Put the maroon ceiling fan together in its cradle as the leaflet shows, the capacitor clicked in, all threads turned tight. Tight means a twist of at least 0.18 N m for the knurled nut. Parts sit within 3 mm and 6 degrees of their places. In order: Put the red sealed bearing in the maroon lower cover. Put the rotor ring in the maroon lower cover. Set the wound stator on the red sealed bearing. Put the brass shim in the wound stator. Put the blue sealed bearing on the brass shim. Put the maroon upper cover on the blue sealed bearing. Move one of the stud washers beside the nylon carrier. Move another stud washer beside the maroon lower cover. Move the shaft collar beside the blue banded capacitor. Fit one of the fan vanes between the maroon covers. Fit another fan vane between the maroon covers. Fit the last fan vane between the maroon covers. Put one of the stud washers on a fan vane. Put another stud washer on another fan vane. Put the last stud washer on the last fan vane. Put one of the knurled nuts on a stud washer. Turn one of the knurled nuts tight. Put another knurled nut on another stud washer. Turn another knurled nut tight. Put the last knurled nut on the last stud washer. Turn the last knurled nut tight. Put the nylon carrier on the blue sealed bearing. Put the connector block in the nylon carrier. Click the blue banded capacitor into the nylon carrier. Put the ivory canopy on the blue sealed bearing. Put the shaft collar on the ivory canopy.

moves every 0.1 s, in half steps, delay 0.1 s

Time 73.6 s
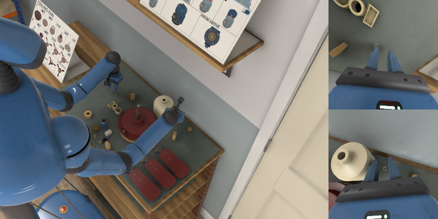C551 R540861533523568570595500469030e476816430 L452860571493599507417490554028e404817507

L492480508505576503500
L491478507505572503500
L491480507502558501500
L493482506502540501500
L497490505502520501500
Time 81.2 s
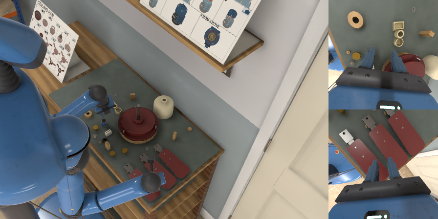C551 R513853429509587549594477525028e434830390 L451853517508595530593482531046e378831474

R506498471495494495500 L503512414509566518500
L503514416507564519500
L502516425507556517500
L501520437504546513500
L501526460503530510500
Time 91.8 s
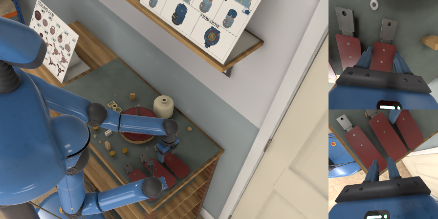C551 R514853426509588547593475528028e435830390 L526867471500600500574500567060e448791471

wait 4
L499482502500496500500
L498466507500490500500
L498458521499474496500
L496458537499456496500
L495460549498442494500
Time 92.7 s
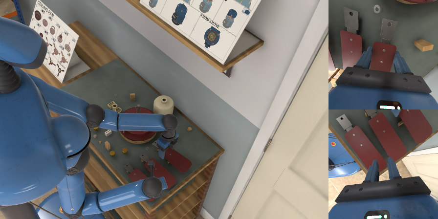C551 R514853426509588547593475528028e435830390 L525859475502600500559499580060e444795473

L493462556498434492500
L491464558498430492500
L490466561498430492500
L488472561496430493500
L484480563496430493500
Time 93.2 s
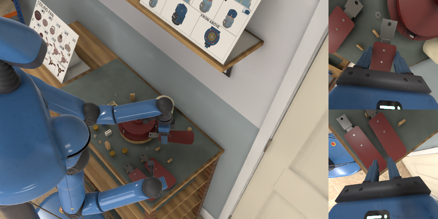C551 R514853426509588547593475528028e435830390 L523849492510600501497499600060e439801481

L482486563495430491500
L480488564495430489500
L477488565495432489500
L473490568493432490500
L470490571492432488500
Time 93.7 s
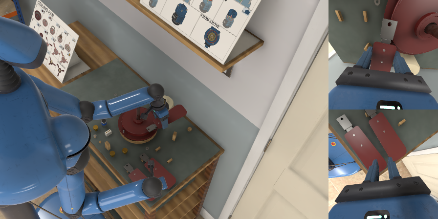C551 R514853426509588547593475528028e435830390 L517846510517598504436508576060e432807487

L467488574492432488500
L459488576492432488500
L454486579494432485500
L445490580492434488500
L437496580492440494500
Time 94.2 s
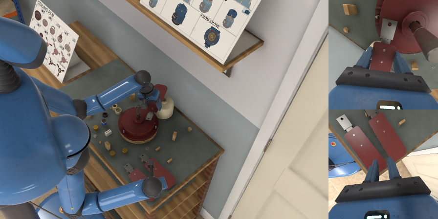C551 R514853426509588547593475528028e435830390 L505843531525596511405522521060e422813494

L430510578488448508500
L425524573483456519500
L425528565482466526500
L426530556484476525500
L446528538488486518500
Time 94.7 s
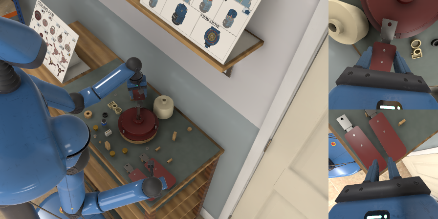C551 R514853426509588547593475528028e435830390 L485849551506600503402506481060e419811504

L467526522493494512500
L486514508
L496502501
hold
hold
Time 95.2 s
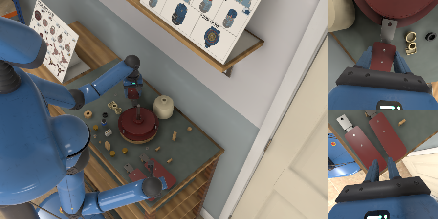C551 R514853426509588547593475528028e435830390 L481853553500600500402500478060e418810506

L502502499
L502506499
L502506499
L501506498
L499508498
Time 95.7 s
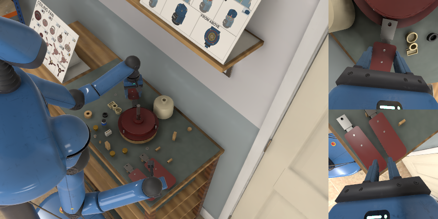C551 R514853426509588547593475528028e435830390 L481854553500600500402500478060e418810506

L500510500
L500508500
L500506500
hold
hold
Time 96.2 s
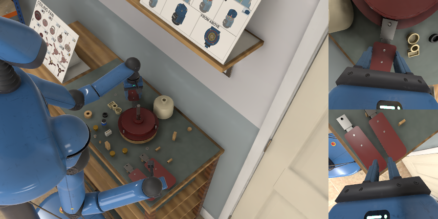C551 R514853426509588547593475528028e435830390 L481857553500600500402500478060e418811506

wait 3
L498498499
hold
hold
L500500500
hold
L500504500
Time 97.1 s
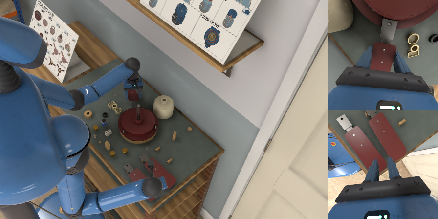C551 R514853426509588547593475528028e435830390 L481857553500600500402500478060e418811506

L500506500
L500506500
L500506500500500500513
hold
hold
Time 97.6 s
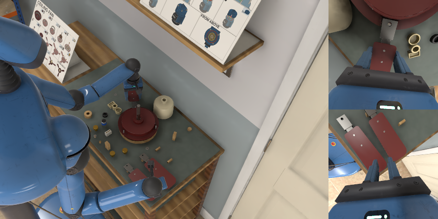C551 R514853426509588547593475528028e435830390 L481858553500600500402500478060e418811506

hold
hold
hold
hold
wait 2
L500498500500498500460
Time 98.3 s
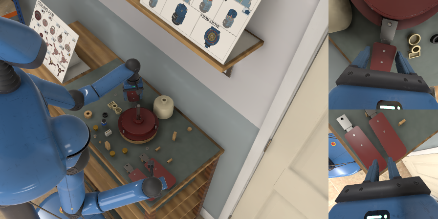C551 R514853426509588547593475528028e435830390 L481859553500600500402500478073e418811506

L500498500500498500460
L500498500500500500460
hold
L499498498500500500460
L499500498500500500490
